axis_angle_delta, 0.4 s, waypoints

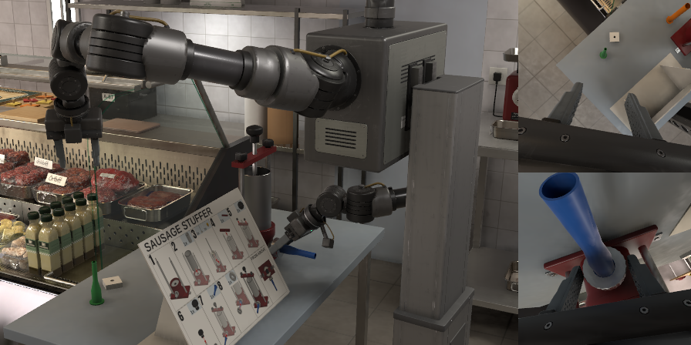R 376 -132 56, 68 17 -72, -10 99 14, 62. L 549 416 412, 24 -28 -93, -76 -65 0, 60. Base. Camera -588 1459 842, 52 -80 -29, -84 -54 0

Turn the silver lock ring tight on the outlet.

right position: -0.1 0.2 -0.3; rotation: -1.00 -0.09 -0.01 34.1
left position: 0.0 0.0 0.0
base: 0.0 0.0 0.0
